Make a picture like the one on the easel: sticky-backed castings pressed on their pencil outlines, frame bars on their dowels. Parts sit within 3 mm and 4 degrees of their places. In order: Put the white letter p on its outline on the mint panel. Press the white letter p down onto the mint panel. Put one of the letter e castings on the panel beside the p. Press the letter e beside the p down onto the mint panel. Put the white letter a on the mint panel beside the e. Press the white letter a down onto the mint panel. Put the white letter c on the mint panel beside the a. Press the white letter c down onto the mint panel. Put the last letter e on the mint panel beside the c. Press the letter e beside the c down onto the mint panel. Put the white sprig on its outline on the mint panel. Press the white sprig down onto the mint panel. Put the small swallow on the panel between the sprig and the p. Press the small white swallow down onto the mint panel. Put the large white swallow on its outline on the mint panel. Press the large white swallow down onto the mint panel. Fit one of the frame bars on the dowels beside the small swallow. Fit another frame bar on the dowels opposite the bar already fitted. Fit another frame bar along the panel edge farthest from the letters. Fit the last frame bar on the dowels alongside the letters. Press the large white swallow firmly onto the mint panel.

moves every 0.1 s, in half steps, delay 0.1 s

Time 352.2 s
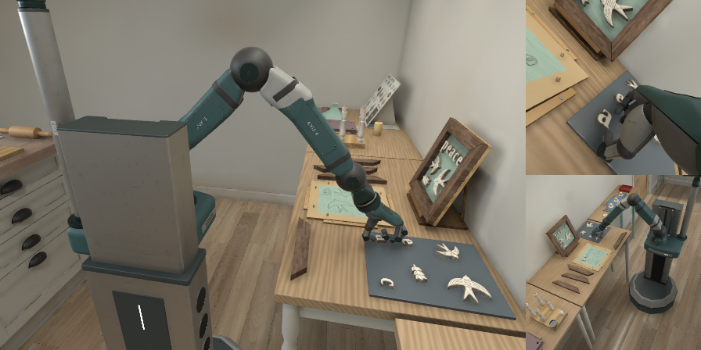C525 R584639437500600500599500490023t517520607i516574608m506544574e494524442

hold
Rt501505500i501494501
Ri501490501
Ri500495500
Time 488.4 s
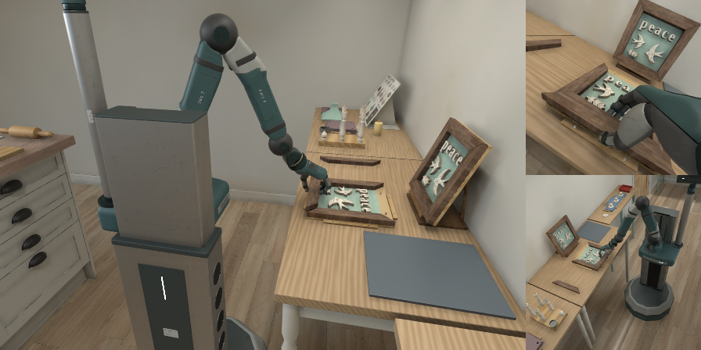C525 R546631504506595532599499483032t515523624i524570626m507570625e472506479

hold
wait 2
R504502500
R506506498
R504510498
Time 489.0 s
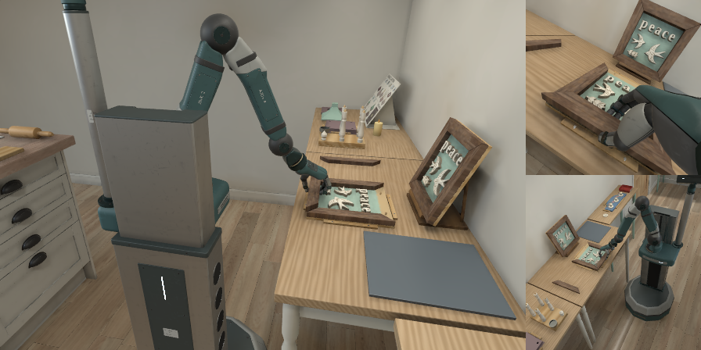C525 R546631504506595532599499483032t515523624i524570626m507570625e472506479

R502512500
R500516500
R500520500
R500520500
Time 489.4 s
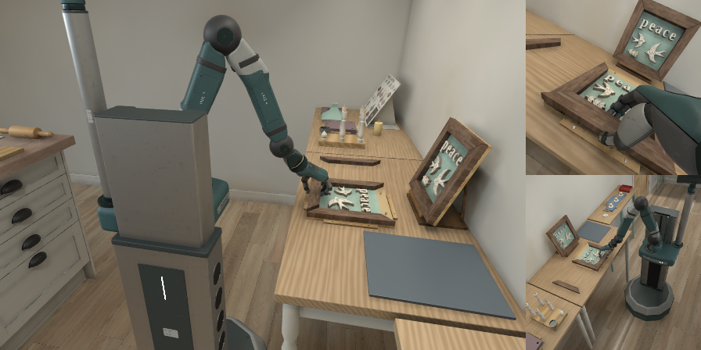C525 R547633504507595532599499483032t516523624i524570625m507570625e475507480

Rt503529491i498484496m499487496
Rt502530490m499487495
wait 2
R502510500t502531490i498484496
R502504500t502532489i498483495m499486495
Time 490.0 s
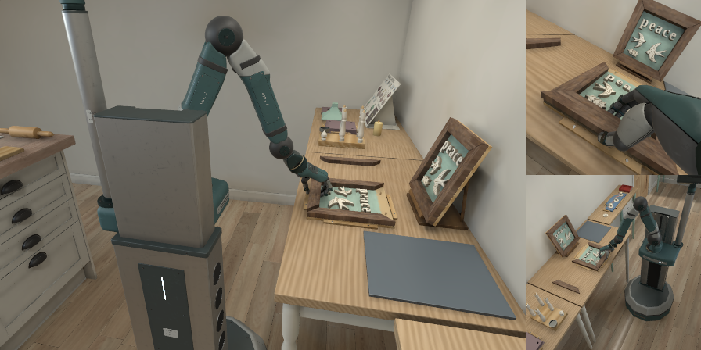C525 R547634504507595532599498483032t516523624i524570625m506569624e475507480

hold
R502506502
R500506502500498500500
R498506502
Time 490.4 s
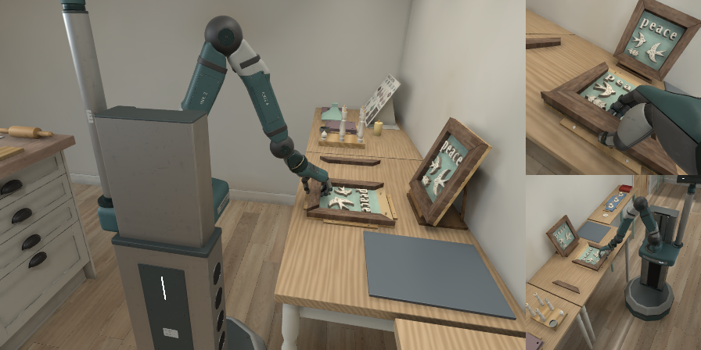C525 R547633504506595532599499483031t516523624i524570625m506569624e475507480

R496506500
R496506498500500500500t503531490i498484496m500487496
hold
R498506496
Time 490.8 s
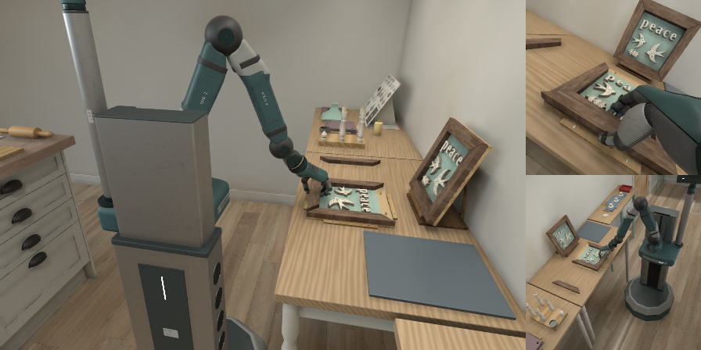C525 R547633504507595531599498484032t516523624i524570626m507570625e475507480

R500506496500502502500
Rt502529491
R502506498
R504506500
R502506500
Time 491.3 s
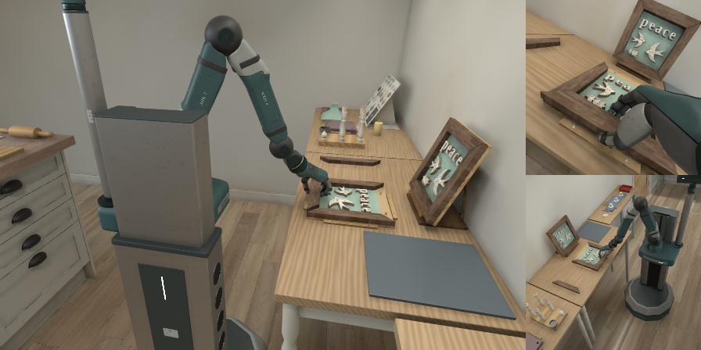C525 R547633504507595532599499483032t516523624i524570625m507569625e475507480

R498508500t502529491i498485496m499488496
R498512500t502528491i498486496
R498514500
R498514500
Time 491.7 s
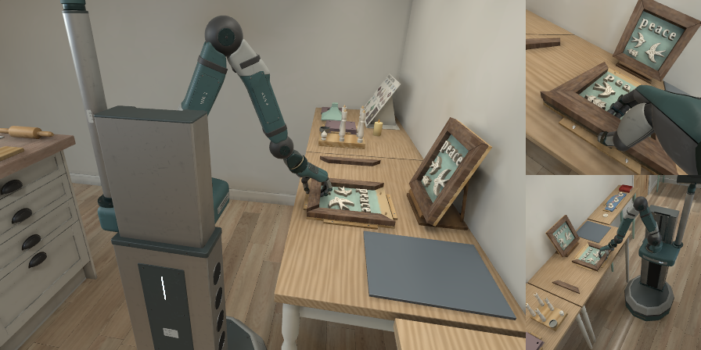C525 R547633504507595532599499483032t516523624i524570625m506569625e475507480

Rt502530491i499485496m499487496
Rt502531490i498484496
R498514500498500502500t502532489m499486495
hold
R500514500
R502510498
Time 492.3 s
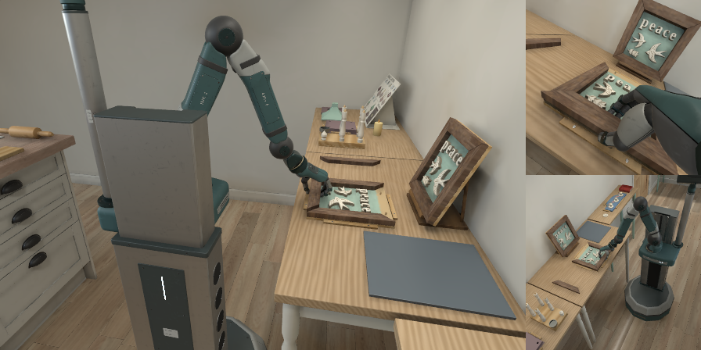C525 R547634504507595532599498483031t516523624i523570625m506569625e475507480

R504504498
R504504500
R504506502500500500500
R500506504t502530490m500487495
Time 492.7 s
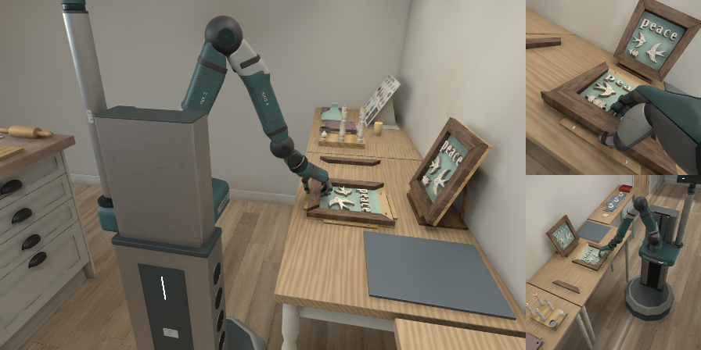C525 R547633504506595531599499483031t516523624i523570625m506569625e475507480

R498506504500498500500
R496506502
R494506502
R494506500
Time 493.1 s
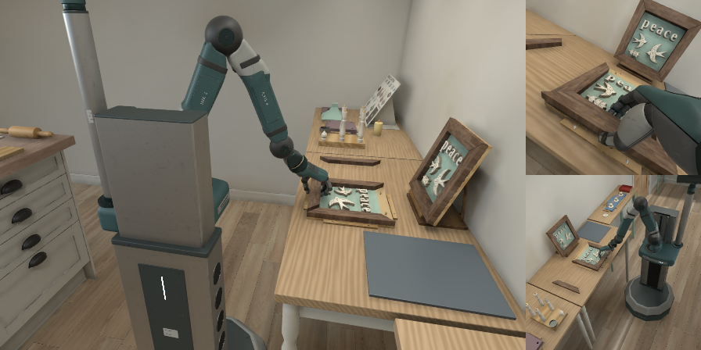C525 R547633504507595531599498484032t515523624i523570626m506569625e475507480

R494506498t503528491i499485496
R494506494500502502500
R496506494
R498506494
